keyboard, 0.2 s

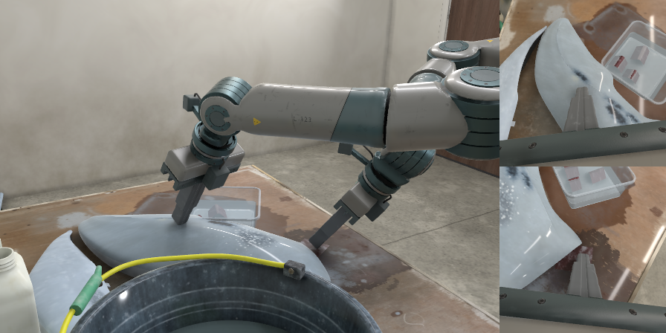R 137 473 867, -50 81 31, 52 0 85, 0. L -121 393 806, -35 86 36, 72 0 69, 0. Camera 491, 0 35 94, 100 -1 0

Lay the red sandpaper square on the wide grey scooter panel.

R> d5 w1
